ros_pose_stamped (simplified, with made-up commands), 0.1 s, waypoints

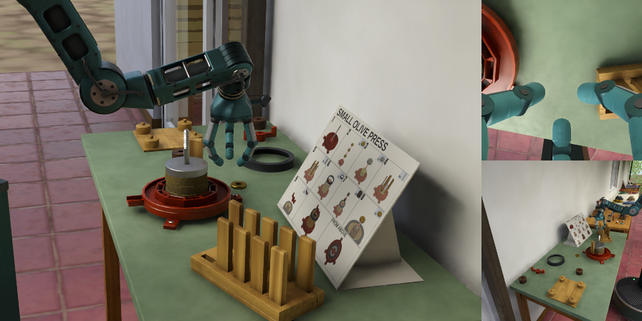R 430 -260 194, 0 0 -100, -84 -54 0, 35, tips 0 -27 153, 22 13 153, -22 13 152. Base. Camera -814 -987 723, 82 46 -35, 50 -87 3
pose: {position: {x: 0.4298, y: -0.2604, z: 0.1942}, orientation: {x: 0.879, y: -0.478, z: 0.000, w: 0.001}}
gripper: {position: 0.0354}
thumb: {thumb_x: 0.0000, thumb_y: -0.0267, thumb_z: 0.1527}
index: {index_x: 0.0222, index_y: 0.0128, index_z: 0.1526}
middle: {middle_x: -0.0223, middle_y: 0.0129, middle_z: 0.1521}
base: {forward: 0.0000, left: 0.0000, turn_left: 0.000}

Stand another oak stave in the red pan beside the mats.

pose: {position: {x: 0.3571, y: -0.3209, z: 0.1762}, orientation: {x: 0.891, y: -0.455, z: -0.004, w: 0.003}}
gripper: {position: 0.0359}
thumb: {thumb_x: 0.0000, thumb_y: -0.0267, thumb_z: 0.1528}
index: {index_x: 0.0217, index_y: 0.0126, index_z: 0.1521}
middle: {middle_x: -0.0223, middle_y: 0.0128, middle_z: 0.1513}
base: {forward: 0.0001, left: 0.0000, turn_left: 0.000}
